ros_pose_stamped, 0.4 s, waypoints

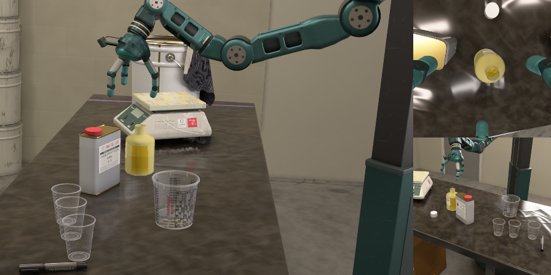R 539 417 260, 13 -2 -99, 10 -99 3, 121, tips 0 -69 152, 60 34 153, -60 35 153. Camera -942 1549 648, 69 -67 -27, -69 -72 5
pose: {position: {x: 0.5388, y: 0.4169, z: 0.2602}, orientation: {x: 0.996, y: 0.051, z: 0.067, w: 0.013}}
gripper: {position: 0.1215}
thumb: {thumb_x: 0.0000, thumb_y: -0.0691, thumb_z: 0.1522}
index: {index_x: 0.0597, index_y: 0.0345, index_z: 0.1529}
middle: {middle_x: -0.0598, middle_y: 0.0345, middle_z: 0.1529}

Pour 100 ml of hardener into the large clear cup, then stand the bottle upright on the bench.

pose: {position: {x: 0.5485, y: 0.3734, z: 0.1984}, orientation: {x: 0.990, y: -0.141, z: 0.014, w: 0.002}}
gripper: {position: 0.1220}
thumb: {thumb_x: 0.0000, thumb_y: -0.0693, thumb_z: 0.1521}
index: {index_x: 0.0601, index_y: 0.0345, index_z: 0.1528}
middle: {middle_x: -0.0602, middle_y: 0.0346, middle_z: 0.1528}
